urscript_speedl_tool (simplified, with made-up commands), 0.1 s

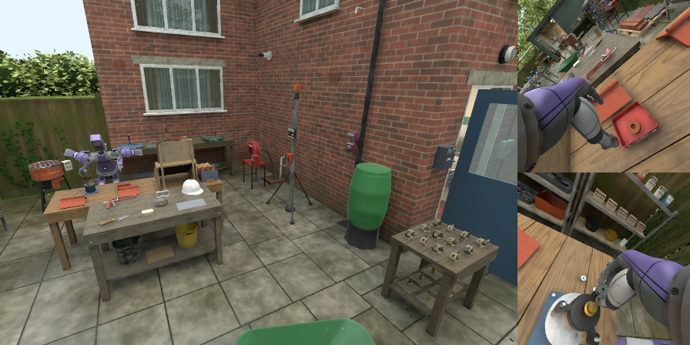R -2150 1121 2918, -1 100 1, -98 0 -20, 21, tips 13 28 124, 24 64 125, 7 65 125, -10 41 62. L -1779 1095 3088, 9 100 1, -43 3 90, 49, tips 15 -3 124, 15 -90 125, 6 -44 74, -10 -40 66. Base. Camera 2097, 0 34 94, 100 -1 0

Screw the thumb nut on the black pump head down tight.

right: speedl(in_tool([-0.004, 0.003, -0.007, -0.05, -0.02, -2.07]), a=5)
right: rq_move(188)
right: set_thumb([0.000, 0.000, 0.000])
right: set_index([-0.001, 0.015, -0.001])
right: set_middle([0.002, 0.016, 0.001])
right: set_ring([0.000, 0.000, 0.000])
left: speedl(in_tool([0.000, 0.000, 0.000, 0.00, 0.00, 0.00]), a=5)
left: rq_move(124)
left: set_thumb([0.000, 0.000, 0.000])
left: set_index([0.000, 0.000, 0.000])
left: set_middle([0.000, 0.000, 0.000])
left: set_ring([0.000, 0.000, 0.000])
set_base([0.000, 0.000, 0.00])
